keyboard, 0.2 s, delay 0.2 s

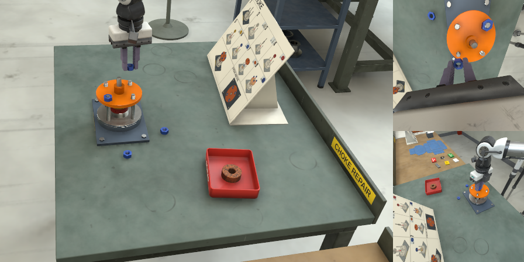R -123 722 1181, 0 100 0, -91 0 -41, 21. Base. Camera 896, 6 62 78, 100 -10 0

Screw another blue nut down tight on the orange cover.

> f17 s1 x21
